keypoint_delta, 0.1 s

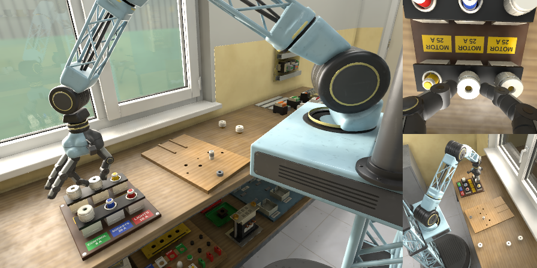R -385 451 677, 0 100 -1, -79 0 -62, 32, tips 0 -31 177, 30 125 157, 0 24 177, -30 125 157. Camera 544, -2 41 91, 100 5 0

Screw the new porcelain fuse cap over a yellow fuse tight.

R500501500494500476503500525t500511496m500487496r500499501
